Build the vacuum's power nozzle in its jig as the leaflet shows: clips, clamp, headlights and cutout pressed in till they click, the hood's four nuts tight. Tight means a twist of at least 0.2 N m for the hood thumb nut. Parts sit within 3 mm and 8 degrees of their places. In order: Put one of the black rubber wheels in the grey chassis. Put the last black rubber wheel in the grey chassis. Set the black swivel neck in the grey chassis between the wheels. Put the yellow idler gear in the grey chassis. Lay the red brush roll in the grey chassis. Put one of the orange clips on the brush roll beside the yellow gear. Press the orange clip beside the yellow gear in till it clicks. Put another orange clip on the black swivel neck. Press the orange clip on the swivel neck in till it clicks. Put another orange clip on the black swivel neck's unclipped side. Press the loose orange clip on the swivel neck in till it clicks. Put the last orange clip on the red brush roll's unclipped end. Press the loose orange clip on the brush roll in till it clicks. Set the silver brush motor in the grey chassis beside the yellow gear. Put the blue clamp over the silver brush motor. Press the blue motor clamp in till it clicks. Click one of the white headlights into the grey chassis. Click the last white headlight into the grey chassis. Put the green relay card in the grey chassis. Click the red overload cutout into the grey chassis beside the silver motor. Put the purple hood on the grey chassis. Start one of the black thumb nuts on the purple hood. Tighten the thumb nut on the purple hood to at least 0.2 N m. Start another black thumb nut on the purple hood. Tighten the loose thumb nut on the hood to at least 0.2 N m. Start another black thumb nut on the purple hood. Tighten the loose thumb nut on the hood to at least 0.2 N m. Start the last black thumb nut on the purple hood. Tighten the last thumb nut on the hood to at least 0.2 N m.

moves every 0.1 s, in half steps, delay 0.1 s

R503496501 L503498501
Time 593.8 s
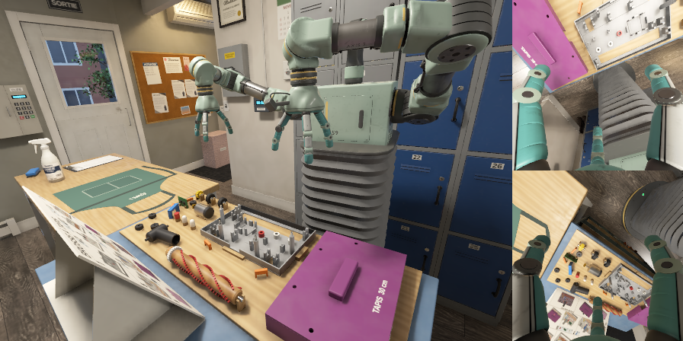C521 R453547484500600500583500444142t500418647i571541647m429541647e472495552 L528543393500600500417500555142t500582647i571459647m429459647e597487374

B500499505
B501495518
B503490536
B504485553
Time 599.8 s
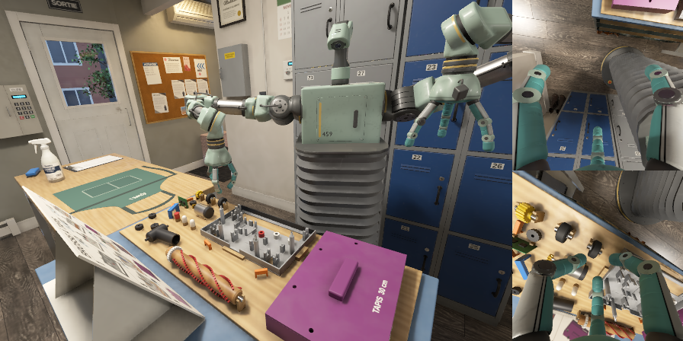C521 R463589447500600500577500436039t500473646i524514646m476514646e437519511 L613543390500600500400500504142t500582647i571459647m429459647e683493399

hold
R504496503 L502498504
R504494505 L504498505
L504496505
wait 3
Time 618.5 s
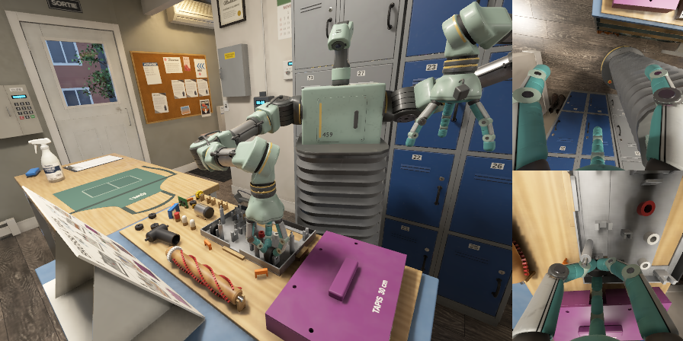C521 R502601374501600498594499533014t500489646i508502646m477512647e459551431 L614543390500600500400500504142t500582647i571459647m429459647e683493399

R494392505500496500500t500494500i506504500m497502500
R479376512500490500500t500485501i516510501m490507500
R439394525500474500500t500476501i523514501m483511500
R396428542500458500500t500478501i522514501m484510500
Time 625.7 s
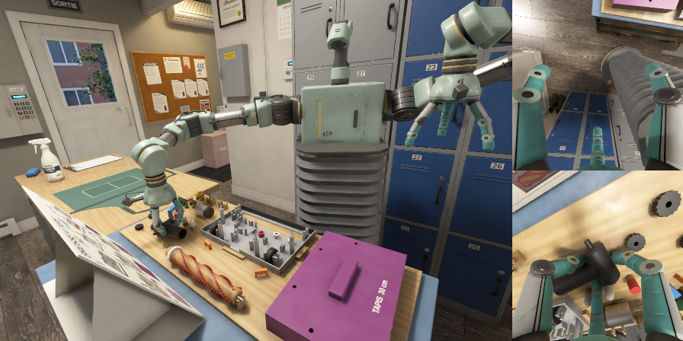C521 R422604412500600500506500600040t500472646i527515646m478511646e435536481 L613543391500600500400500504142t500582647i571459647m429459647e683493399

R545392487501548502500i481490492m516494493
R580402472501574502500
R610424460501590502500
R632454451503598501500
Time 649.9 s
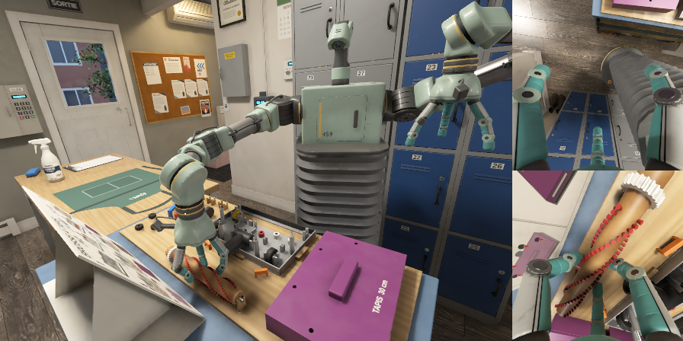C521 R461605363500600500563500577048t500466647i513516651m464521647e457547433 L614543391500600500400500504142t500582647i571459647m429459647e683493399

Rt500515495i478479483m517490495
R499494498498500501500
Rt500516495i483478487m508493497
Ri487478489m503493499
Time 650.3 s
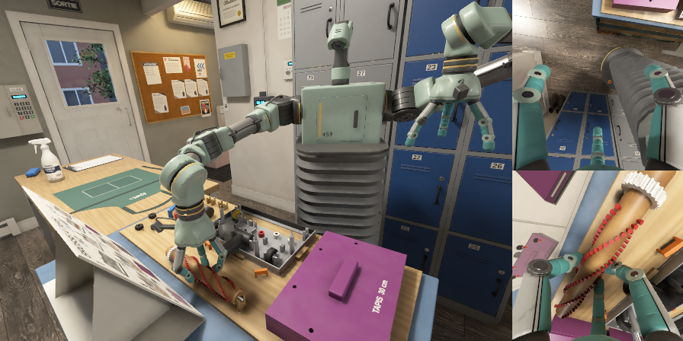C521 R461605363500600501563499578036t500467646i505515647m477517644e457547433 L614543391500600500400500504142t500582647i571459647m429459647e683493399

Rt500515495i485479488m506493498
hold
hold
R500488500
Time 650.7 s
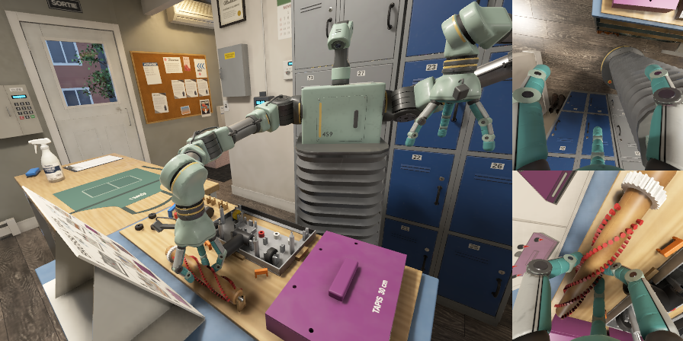C521 R461605363500600500563500578034t500467646i503515647m478516644e457547433 L614543391500600500400500504142t500582647i571459647m429459647e683493399

R498476501
R501448502e500482496
R507420510e493462499
R524402531t500517495i492481491m502495498e481456511
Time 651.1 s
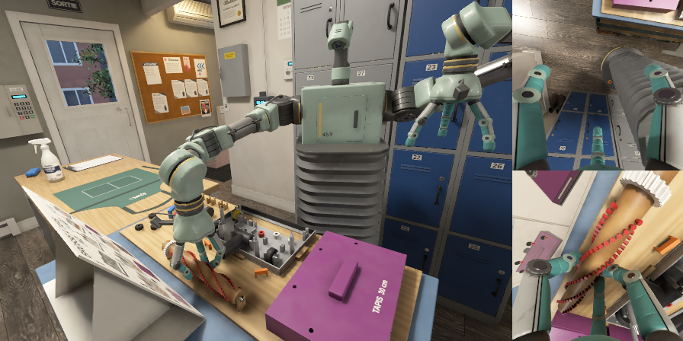C521 R461601362500600500563500578032t500465647i499513645m480515643e456546433 L614543390500600500400500504142t500582647i571459647m429459647e683493399

R545400556e469454528
R567420583e464476544
R582446600i498482495m502499500
R589472610
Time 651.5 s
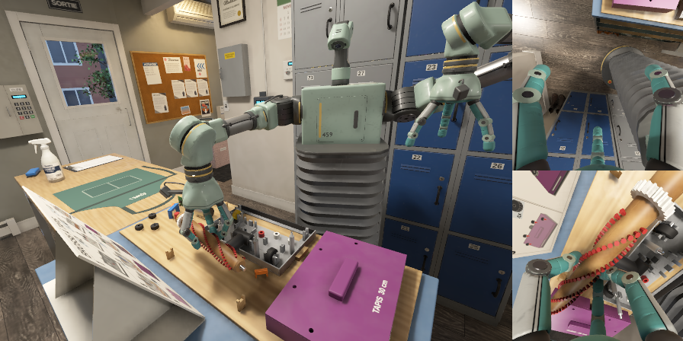C521 R468586371499600499563501577032t500465647i495512643m481512642e451539438 L614543391500600500400500504142t500582647i571459647m429459647e683493399

R591488614
R594496615e477508540
R595498614i498481494m502498499
R596502615
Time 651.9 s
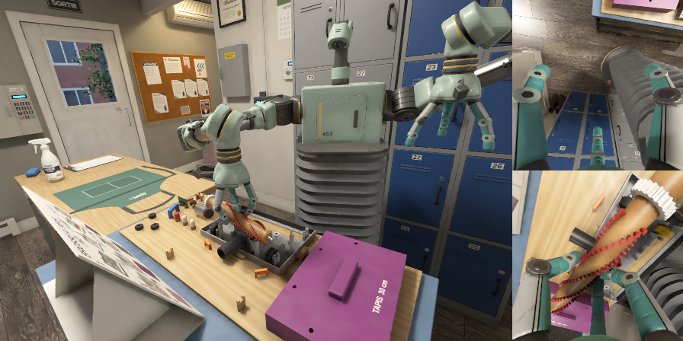C521 R483583390499600499563501577032t500465647i495512644m481513643e446540447 L614543391500600500400500504142t500582647i571459647m429459647e683493399

R594508615
R589524610i499480494
R581546598
R559566571
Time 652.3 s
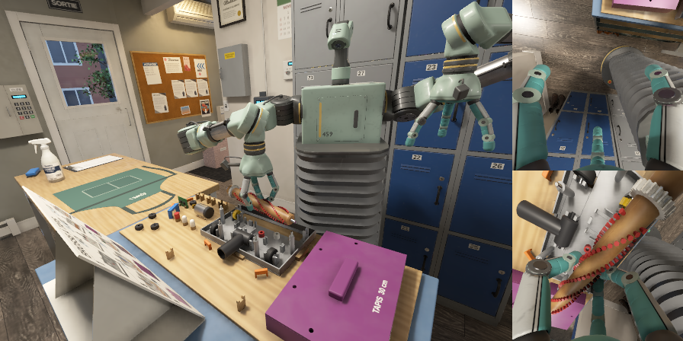C521 R498586408499600499563501577031t500465647i495512644m481512643e445543450 L614543391500600500400500504142t500582647i571459647m429459647e683493399

R536572542
R514554520
R506528508502500499500i500479494
hold
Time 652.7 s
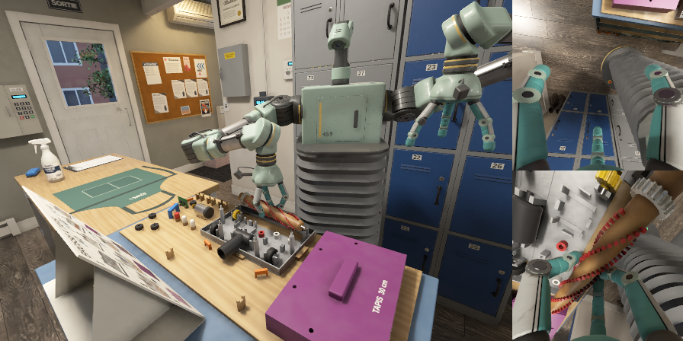C521 R505597416500600500563500577031t500465647i495512644m481512643e446552451 L614543390500600500400500504142t500582647i571459647m429459647e683493399

hold
R501496502
R499496503499498498500
R498494505496494497500
R495492509496488495500
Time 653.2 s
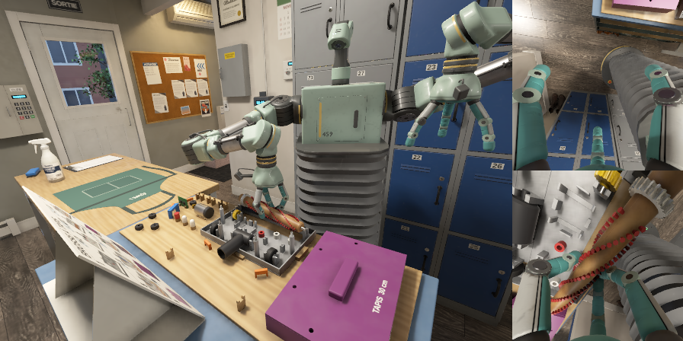C521 R505597416500600501563500577031t500465647i496512644m481512643e446553451 L614543391500600500400500504142t500582647i571459647m429459647e683493399

R495496512495484494500i501479495
R495500512494482492500
R495502509495486494500
hold
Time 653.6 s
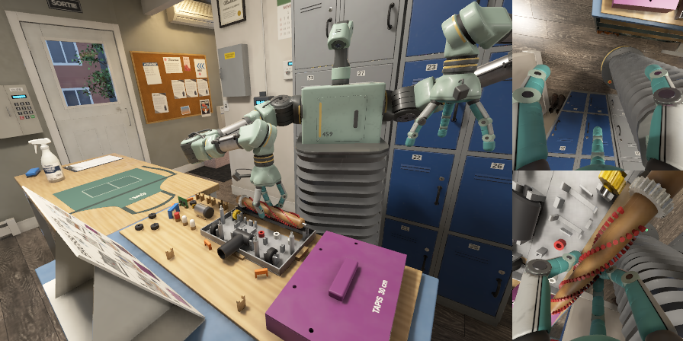C521 R504597417503600498557500582031t500464647i496512644m481512643e445553455 L614543391500600500400500504142t500582647i571459647m429459647e683493399

hold
hold
Rt500519494i501478494m501499499
hold
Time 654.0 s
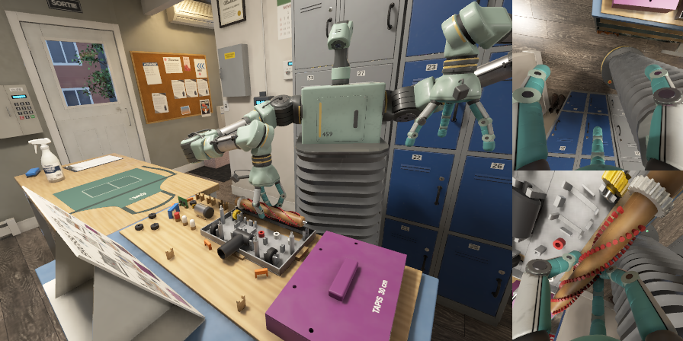C521 R504598417505600497554500584031t500464647i496512644m482512643e444553457 L614543390500600500400500504142t500582647i571459647m429459647e683493399

R501498502499502498500
R501500502
R501504502496504497500
R501508502
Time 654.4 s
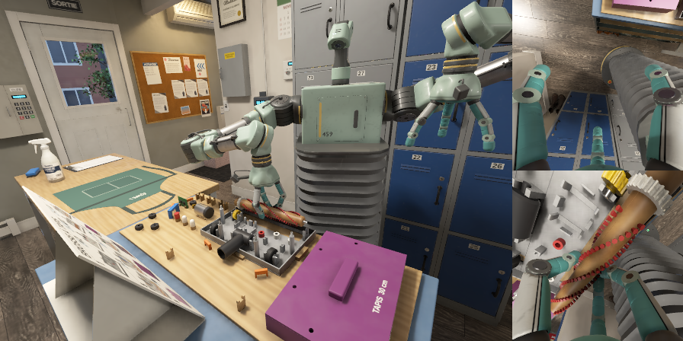C521 R504598417506600496555500584030t500464647i497512644m482512643e444554458 L614543391500600500400500504142t500582647i571459647m429459647e683493399

R501510502i500477494m499498500
R501510502
R501510502500500500500
R501510502
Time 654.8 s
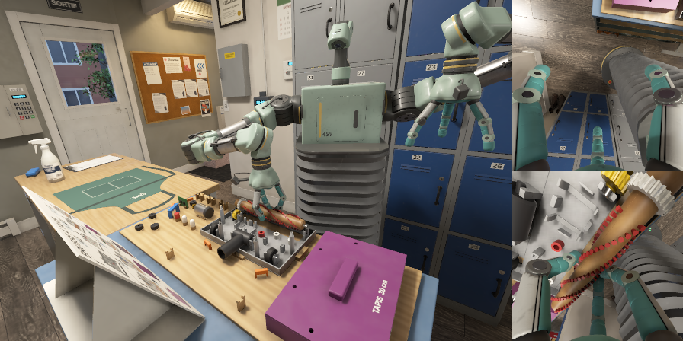C521 R504600417506600495556501583031t500464647i497511645m481512643e444555459 L614543391500600500400500504142t500582647i571459647m429459647e683493399

R501510502
R501510502
R502512504
R502512504
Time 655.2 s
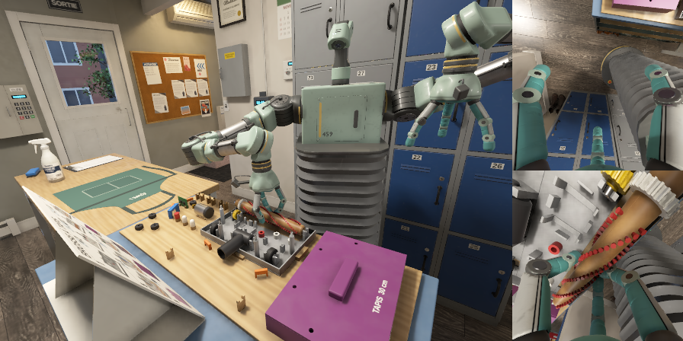C521 R504602417506600496556500583031t500464647i497511644m481512643e444556459 L614543390500600500400500504142t500582647i571459647m429459647e683493399

R502514504
R499514503
R496510502
R497504504
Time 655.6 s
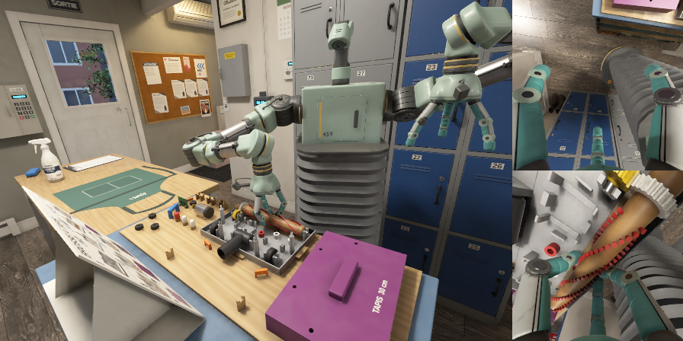C521 R504605417506600495555500583031t500464647i496511644m481512643e444557460 L614543390500600500400500504142t500582647i571459647m429459647e683493399

Ri502478495m501499500
R499496503
hold
hold
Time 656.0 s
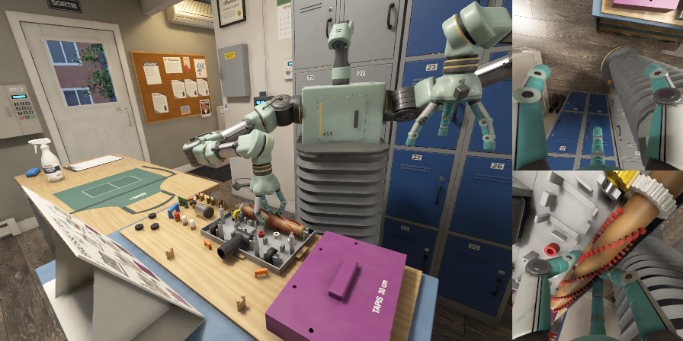C521 R504605417506600495555500583031t500464647i496511644m481511643e444557460 L614543391500600500400500504142t500582647i571459647m429459647e683493399

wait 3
Rt500513496i501486497
Rt500503500i500497500m500499500
R497496504t500499500i501501500m499501500
R497490504t500498500i503501500m498501500
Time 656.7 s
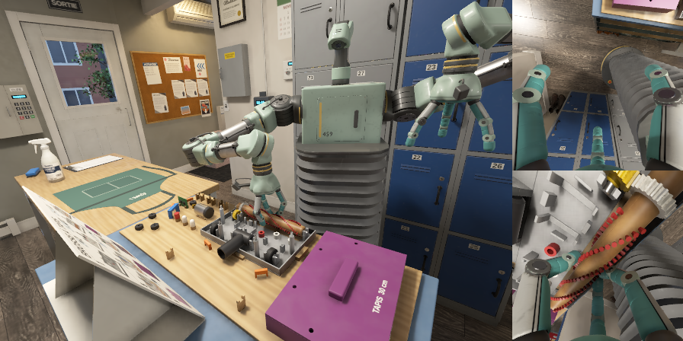C521 R504604417506600495555500583031t500463647i496511644m481512643e444557460 L614543390500600500400500504142t500582647i571459647m429459647e683493399

R497464504t500497499i504502500m497502500
R493436504500496500500t500503499i520497503m498501503
R467416514500480500500t500503499m504497503
R434416530501458502500t500501499
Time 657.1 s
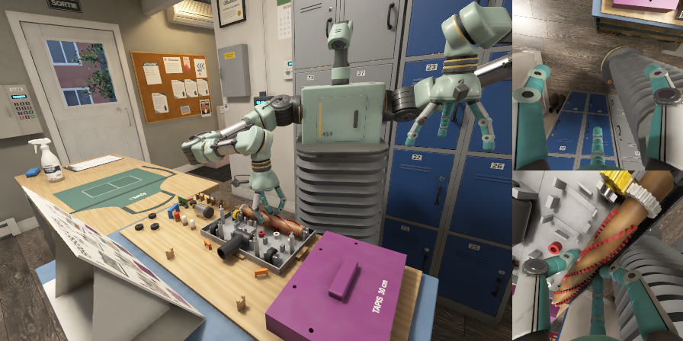C521 R503600417506600495555500583035t500461647i501512644m478513644e443555459 L614543391500600500400500504142t500582647i571459647m429459647e683493399

R398436545501440502500t500501500i505499501m502498501
R374460557502430504500t500507499i495496497m502499498
R362482563502428504500t500503500i501500500m502499500
R357492563502426504500t500510500m503498500
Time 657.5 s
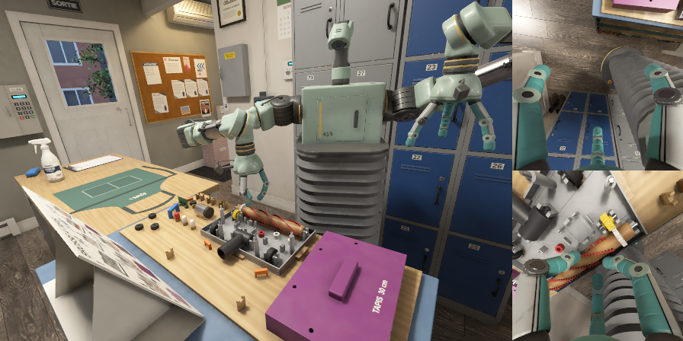C521 R489589423506600498529500596033t500464646i514508646m481511646e437542473 L614543390500600500400500504142t500582647i571459647m429459647e683493399

R359496562500426504500t500511500m502499501
R359498562500424504500t500511500m502499501
R359498562500424504500i499500500m501500500
R359498562500424504500t500503498i493496497m508495497
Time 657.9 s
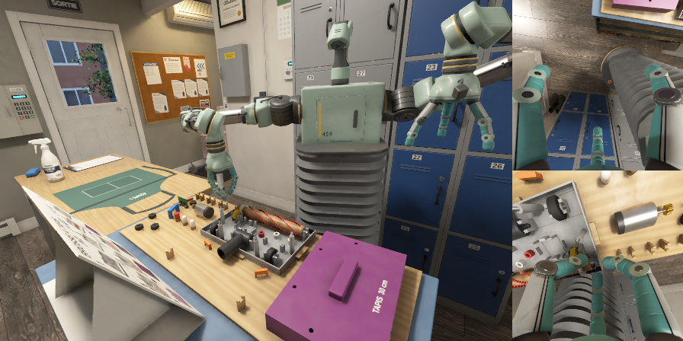C521 R465588433505600500487500599024t500476646i515509646m484509646e434533498 L614543391500600500400500504142t500582647i571459647m429459647e683493399

R360498564499424503500t500502500i500500501m501500500
R360498564497424504500t500502500i498499499m503498499
R360498564497424504500t500506498i494497497m506497497
R359500562497424504500t500501501i503501501m498501501
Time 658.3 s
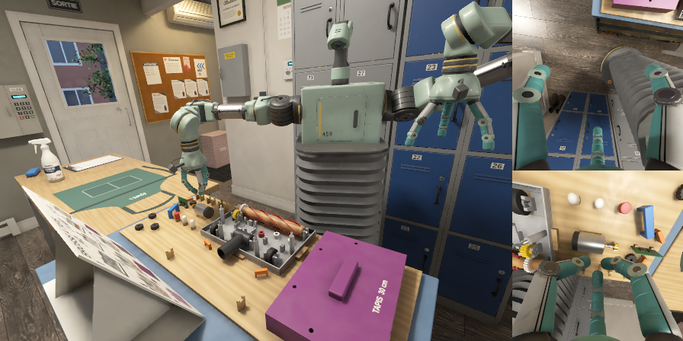C521 R441588444503600502446500584017t500480646i512507646m487507646e437526513 L614543391500600500400500504142t500582647i571459647m429459647e683493399

R366512559497426504500t500501500i499499500m501499500
R381528553497432504500t500504499i496497498m505497498
R416548539497450504500t500501500i503502501m496502501
R451556524497470504500t500500501
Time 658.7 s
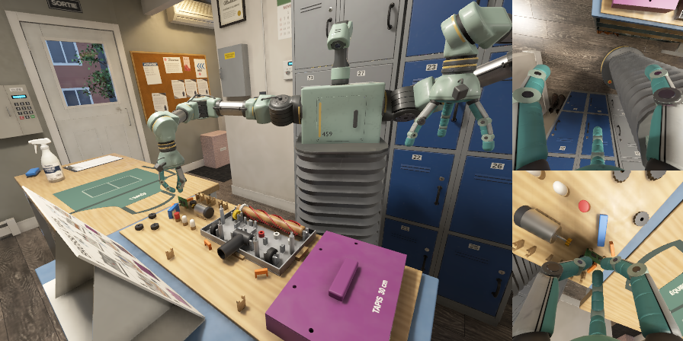C521 R418590454502600501416501555012t500483646i511506645m489506645e439522520 L613543391500600500400500504142t500582647i571459647m429459647e683493399

R483544511499486503500
hold
hold
hold
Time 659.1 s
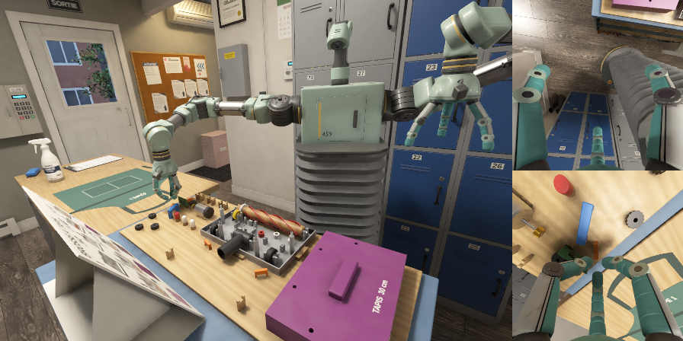C521 R411599457500600500409500542018t500483646i514508646m485508646e439523519 L613543391500600500400500504142t500582647i571459647m429459647e683493399

hold
hold
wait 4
R506510499
R508522498
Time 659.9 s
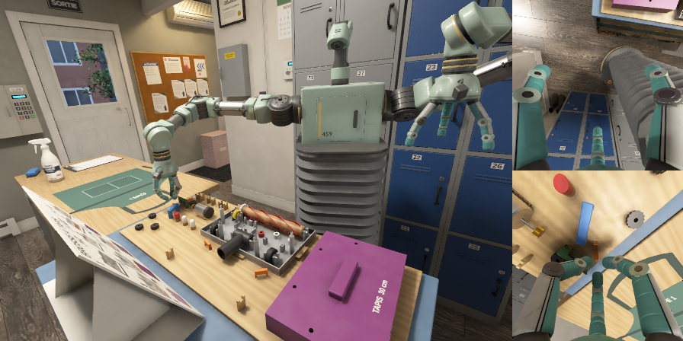C521 R411599457500600500409500542019t500483646i514508646m485509646e439522519 L613543391500600500400500504142t500582647i571459647m429459647e683493399

R508532498
R504532500
R503526501
R503518501
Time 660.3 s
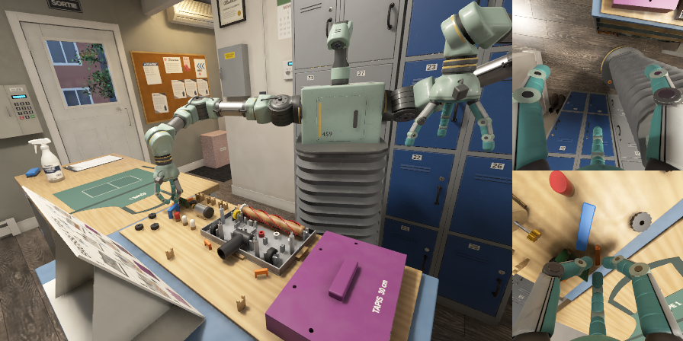C521 R412603456500600500409500542019t500483646i514508646m485509646e438523518 L613543391500600500400500504142t500582647i571459647m429459647e683493399

hold
hold
hold
Rt500504500i497498500m503499500
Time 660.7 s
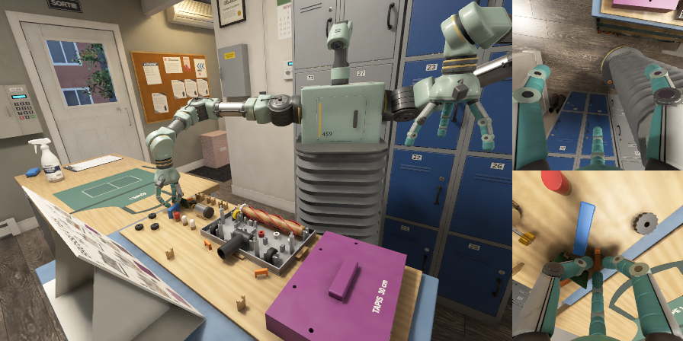C521 R412606456500600500409500542019t500483646i514508646m485509646e438524518 L613543391500600500400500504142t500582647i571459647m429459647e683493399

Rt500505500m503498500
Rt500505500i496498500m503498500
Rt500505500i496498500m504498500
Rt500505500i496498500m504498500
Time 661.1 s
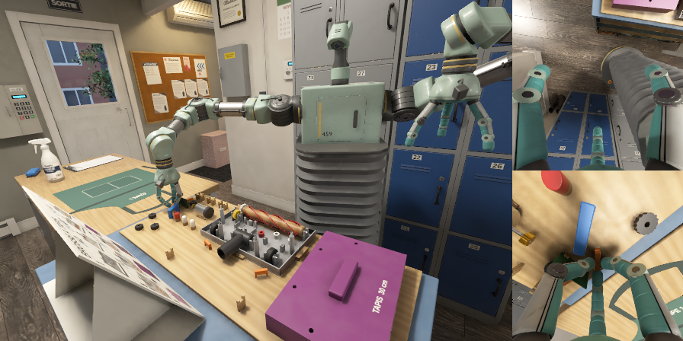C521 R412606456500600500409500542011t500487647i512507646m487507646e438524518 L613543391500600500400500504142t500582647i571459647m429459647e683493399

Rt500499500i501500500
Rt500503498i496497497m503498498
Rt500506496i492495495m507496495
Rt500510495i488493493m509495494
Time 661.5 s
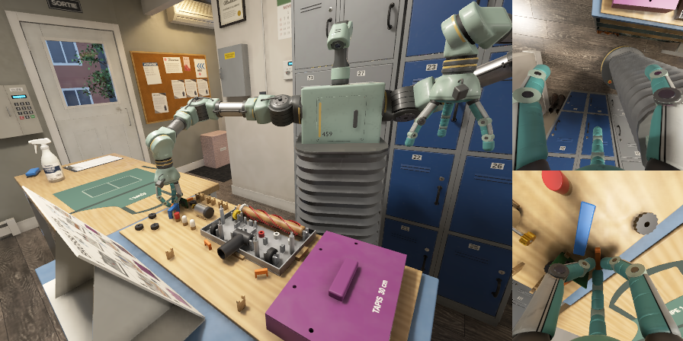C521 R412606456500600500409500542009t500488647i511506646m490506646e438524518 L614543391500600500400500504142t500582647i571459647m429459647e683493399

hold
Rt500508496
Ri490493494
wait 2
R502468504e501504506
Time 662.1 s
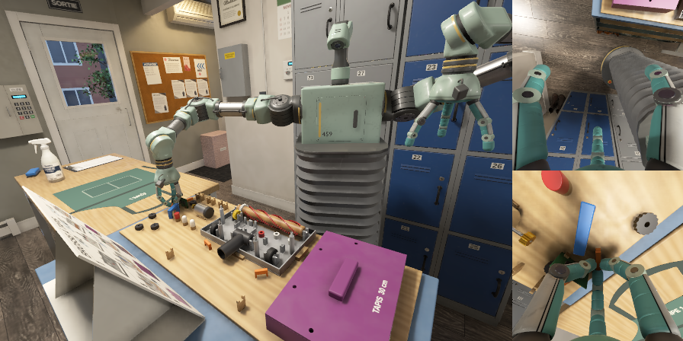C521 R412606456500600500409500542006t500490646i510506646m490506645e438524518 L613543391500600500400500504142t500582647i571459647m429459647e683493399

R505438502
R521406497500506500500
R544398490500514500500
R581420478501526502500
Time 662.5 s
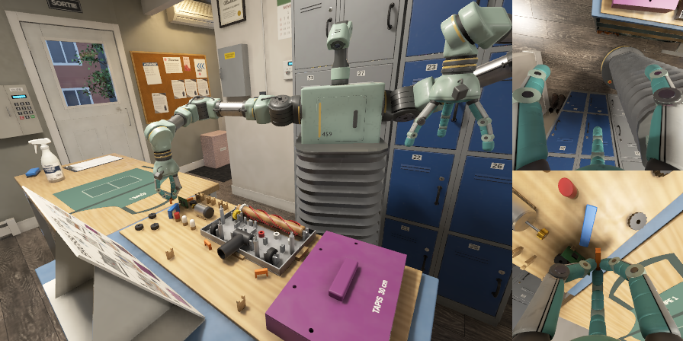C521 R413596456500600500410500544006t500490646i510506646m490506645e439523520 L613543391500600500400500504142t500582647i571459647m429459647e683493399

R614450469499536503500
R637478462502542504500
R647490459500546504500
R649496459501546502500
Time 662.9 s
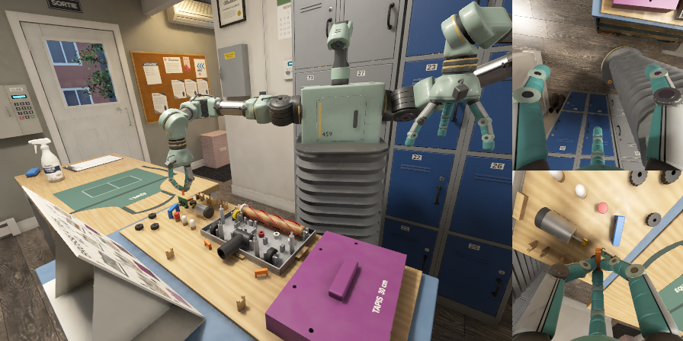C521 R431588450498600500421498561006t500490646i510506646m490506645e439522521 L614543391500600500400500504142t500582647i571459647m429459647e683493399

R647498459501546502500i491492494m507496496
R647498459501546502500
R647498459501546502500
R642504462501546502500e482552377
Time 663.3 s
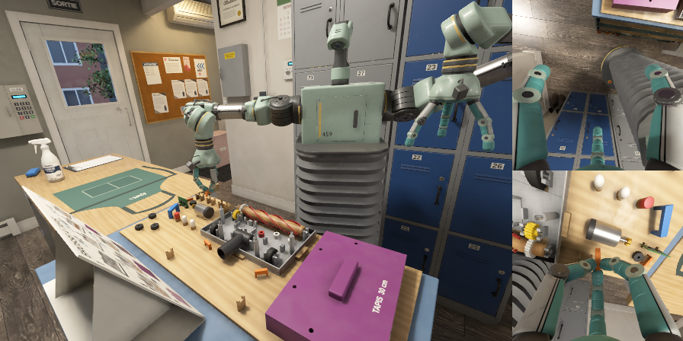C521 R456588443496600502440496580006t500490646i510506646m490506645e436527511 L613543391500600500400500504142t500582647i571459647m429459647e683493399

R632512465501542502500e491554371
R600528473501532502500
R567540483500522500500
R533536495500512500500
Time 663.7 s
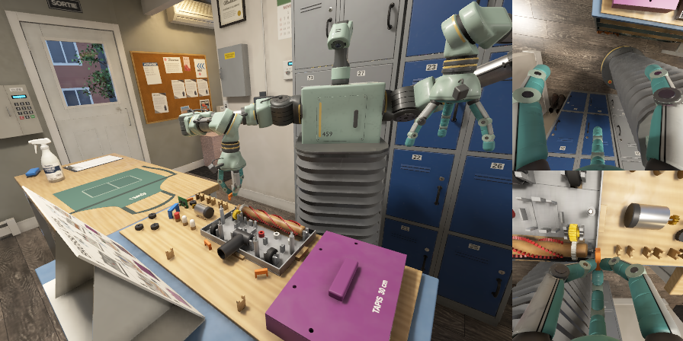C521 R476591437495600503459495591006t500490646i510506646m490506645e434536491 L614543390500600500400500504142t500582647i571459647m429459647e683493399

hold
R504504503
hold
hold
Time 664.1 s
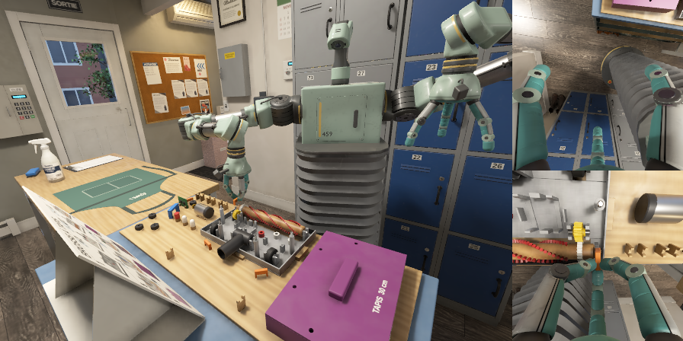C521 R479595437495600503462496593006t500490646i510506646m490506645e435539487 L614543391500600500400500504142t500582647i571459647m429459647e683493399

hold
hold
R501498502
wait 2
R501500502497506499500
R501502502495512498500
R501506502495512498500
